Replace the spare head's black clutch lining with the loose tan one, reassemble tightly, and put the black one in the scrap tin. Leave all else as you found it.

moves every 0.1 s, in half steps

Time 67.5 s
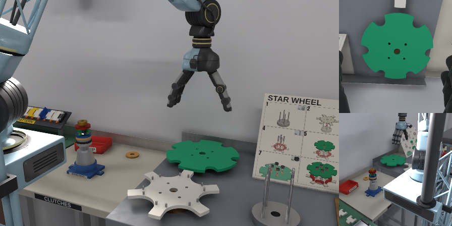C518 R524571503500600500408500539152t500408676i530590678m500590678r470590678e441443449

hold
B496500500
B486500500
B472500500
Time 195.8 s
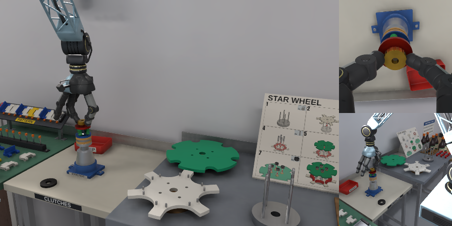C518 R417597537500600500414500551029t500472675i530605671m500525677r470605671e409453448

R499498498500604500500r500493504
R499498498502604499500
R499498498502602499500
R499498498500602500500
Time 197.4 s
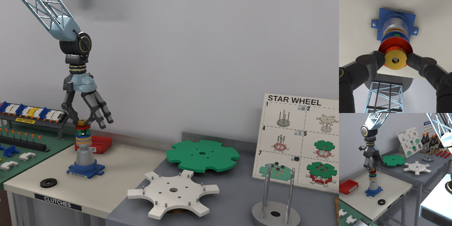C518 R417597536500600500593500464029t500473675i530599675m500525678r470598675e379451458

R499498498501604502500
R499498498500604500500
R497498499500602500500
R497498499500602500500
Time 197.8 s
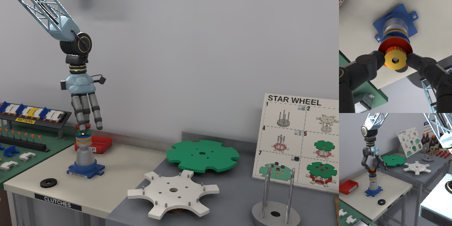C518 R417597536500600501546501411029t500472676i530599675m500525678r470598675e373452461

R499498498500602500500
R499498498500602500500
R499498498500604500500
R499498498500586500500t500506498m500490497r500499500
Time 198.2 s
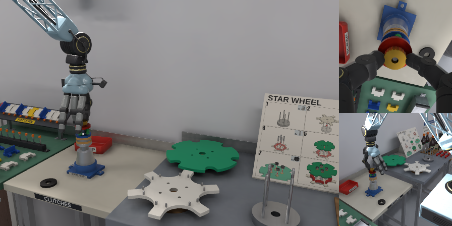C518 R417597536500600500484500401029t500472676i530599675m500525678r470598675e365454464

R499498498500546500500t500501500m500499500r500499500
R499498498500514500500t500499500m500501500r500501500
Rm500501500r500501500
Rm500501500
Rt500500499m500502500
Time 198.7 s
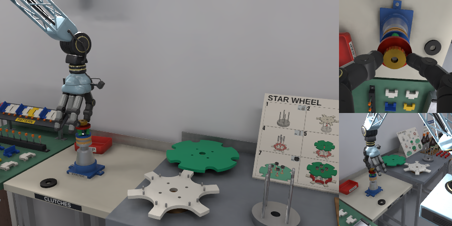C518 R417597536500600500463500407033t500469676i530599675m500526678r470599675e362455465

Rt500496500m500505500
Rt500494499i500512492m500507500r500512492
R500500500500488500500t500494500i500519488r500519488
R500500500500450500500t500497500i500519487r500520487
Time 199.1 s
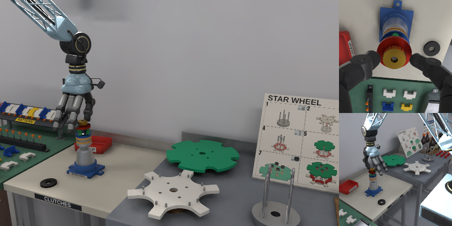C518 R417597536500600500469500405045t500464676i530613667m500533678r470612667e362455465

R500500500500416500500i500514490r500515489
R502500499500400500500r500508493
R502498499500398500500i500508493r500505496
R500498500500400500500i500505496r500505496
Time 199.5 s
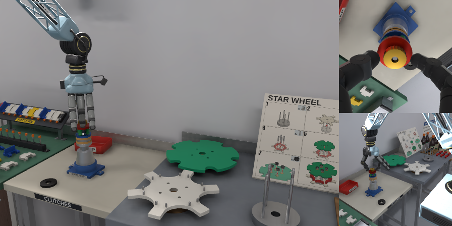C518 R417597536500600500529500404046t500464676i530620661m500533678r470620661e370453462

R500500500500400500500i500505496
R500500500500400500500i500502498
R500500500500400500500
R500498500500402500500i500501499r500502498
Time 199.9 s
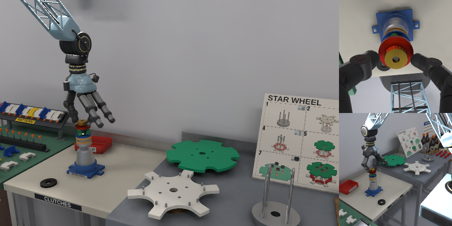C518 R417597536500600500589500454046t500464676i530622659m500533678r470623659e377451459

R500500500500402500500i500503497e541496484
R500500500500400500500
R502500499500400500500
R500500500500400500500
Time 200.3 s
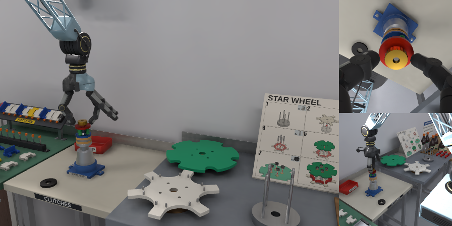C518 R417597536500600500597500523046t500464676i530623659m500533678r470623659e384450456

R500500500500402500500
R502500499500402500500
R502498499500402500500
R500500500500400500500
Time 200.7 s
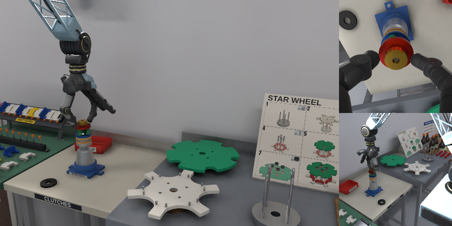C518 R417597536500600500559500580046t500464676i530622659m500533678r470623659e391450454

R500500500500400500500
R500500500500400500500
R502500499499402498500
R500500500499402498500
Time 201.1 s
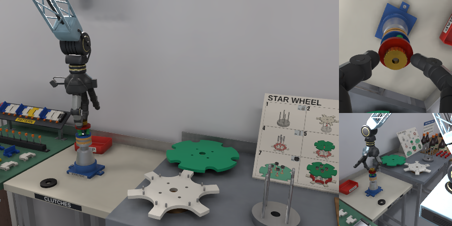C518 R417597536501600501493499600046t500464676i530622659m500533678r470623659e398451451

R500500500498400501500
R500500500498400501500
R502502499500400500500
R500502500500400500500
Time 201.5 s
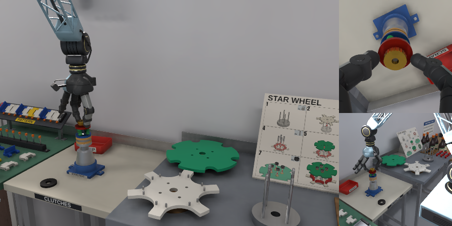C518 R417597536500600500429500571046t500464676i530622659m500533678r470623659e405452449

R500500500500400500500
R500500500500402500500
R500500500500402500500i500502498m500499500r500502498
R500500500500400500500t500504500m500496500
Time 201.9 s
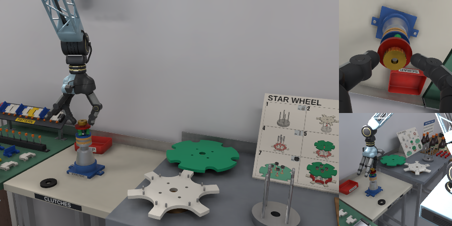C518 R417597536500600501401500517046t500464676i530622659m500533678r470623659e412454447

R500500500499398498500t500508500m500492500e549516487
R500500500499422498500t500511500m500490500
R500500500500462500500t500512500m500489500
Rt500505499i500502498m500492498r500501499
